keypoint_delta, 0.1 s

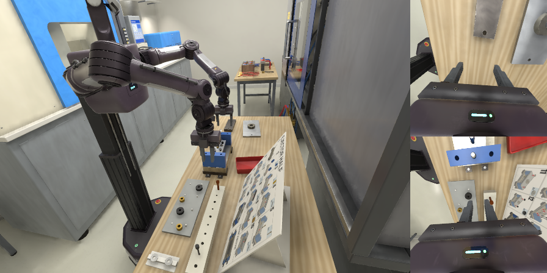R -37 465 646, -1 100 -2, 97 1 -25, 26. L 68 534 1098, 0 100 0, 97 0 -24, 72. Base. Camera 624, -5 49 87, 99 10 0

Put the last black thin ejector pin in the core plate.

R492507448500500499500500499 L500500500500499500500499500 B500500500
